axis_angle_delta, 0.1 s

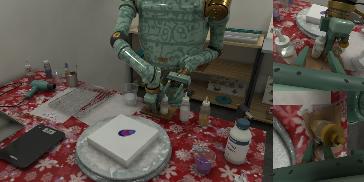R 401 69 46, -27 0 -96, -96 1 27, 22. L 344 118 104, 85 -16 -51, -18 -98 0, 54. Base. Camera 1235 415 623, -78 -42 -47, -47 88 -2

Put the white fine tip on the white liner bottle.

right position: 0.0 0.0 -1.0; rotation: 0.35 -0.93 -0.14 0.2
left position: 0.0 0.0 0.0
